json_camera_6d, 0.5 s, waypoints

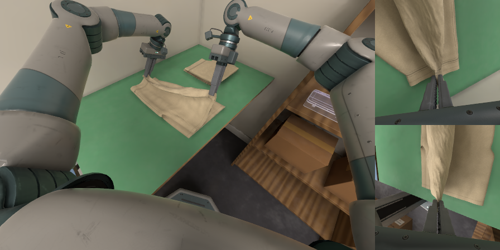R 108 -139 546, -21 85 48, 65 -24 72, 4. L -237 -297 754, -46 57 68, -67 28 -69, 5. Base. Head 14 54. Camera 520, 0 -58 -82
{"right": {"position": [0.108, -0.139, 0.546], "rotation": [-0.729, -0.464, 0.504, 0.651, -0.243, 0.719], "gripper": 0.004}, "left": {"position": [-0.237, -0.297, 0.754], "rotation": [0.584, 0.772, -0.252, -0.667, 0.278, -0.691], "gripper": 0.005}, "base": [0.000, 0.000, 0.000], "head": [0.250, 0.951]}

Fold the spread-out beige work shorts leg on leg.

{"right": {"position": [0.135, -0.127, 0.605], "rotation": [-0.745, -0.452, 0.491, 0.609, -0.161, 0.777], "gripper": 0.000}, "left": {"position": [-0.232, -0.292, 0.774], "rotation": [0.548, 0.800, -0.245, -0.635, 0.207, -0.745], "gripper": 0.003}, "base": [0.000, 0.000, 0.000], "head": [0.251, 0.951]}
